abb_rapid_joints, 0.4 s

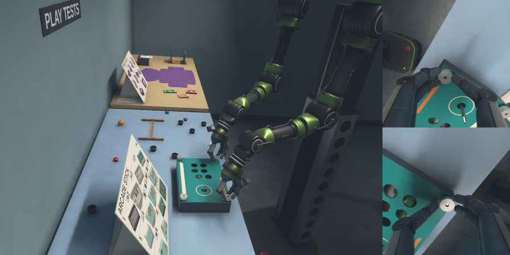R joints -32 8 78 -7 -46 -169, 507 35 81, 0 0 -100, -91 -42 0, 29, tips 0 -23 145, 12 23 147, -12 23 146. L joints 8 7 78 -7 -46 -169, 571 299 80, 0 0 -100, 96 27 0, 18, tips 0 18 145, 12 -18 147, -12 -16 146. Torso joints 844. Base. Camera 1041 1074 820, -31 -83 -46, -95 31 8
T_ROB_R: MoveAbsJ [-32.1,7.5,78.0,-7.0,-45.7,-169.4], vmax, fine, tool0;
T_ROB_R: g_MoveTo 28.9;
T_ROB_R: Set_thumb [0.0,-23.4,145.5];
T_ROB_R: Set_index [11.5,22.7,146.6];
T_ROB_R: Set_middle [-11.5,22.5,146.4];
T_ROB_L: MoveAbsJ [7.9,7.3,78.1,-6.9,-45.7,-169.4], vmax, fine, tool0;
T_ROB_L: g_MoveTo 18.2;
T_ROB_L: Set_thumb [0.0,17.9,145.1];
T_ROB_L: Set_index [11.5,-18.4,146.5];
T_ROB_L: Set_middle [-11.5,-16.5,145.9];
Set_torso [843.7];
Set_base [0.0,0.0,0.0];

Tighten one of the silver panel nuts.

T_ROB_R: MoveAbsJ [-33.1,7.9,77.6,-13.1,-47.1,-159.6], vmax, fine, tool0;
T_ROB_R: g_MoveTo 5.4;
T_ROB_R: Set_thumb [0.0,-15.0,145.5];
T_ROB_R: Set_index [11.5,14.3,146.7];
T_ROB_R: Set_middle [-11.5,19.8,147.6];
T_ROB_L: MoveAbsJ [7.0,7.7,77.9,-12.8,-47.2,-159.9], vmax, fine, tool0;
T_ROB_L: g_MoveTo 24.3;
T_ROB_L: Set_thumb [0.0,21.7,145.2];
T_ROB_L: Set_index [11.5,-22.3,146.7];
T_ROB_L: Set_middle [-11.5,-20.2,146.3];
Set_base [0.0,0.1,0.0];
